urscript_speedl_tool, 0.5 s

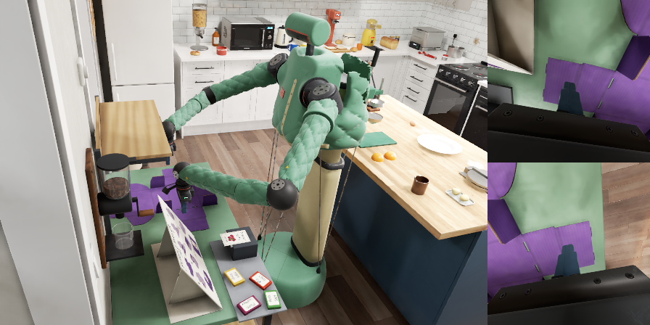R -352 1111 1839, -1 100 3, -32 -3 95, 0. L -206 1110 1417, 1 100 -3, -32 3 95, 0. Base. Camera 1194, 3 51 86, 100 -6 0

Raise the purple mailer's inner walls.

speedl(in_tool([-0.070, 0.138, 0.105, -0.18, -0.01, 0.00]), a=5) # right
rq_move(255) # right
speedl(in_tool([-0.071, -0.138, 0.106, 0.17, 0.00, 0.00]), a=5) # left
rq_move(254) # left
set_base([0.000, 0.000, 0.000])
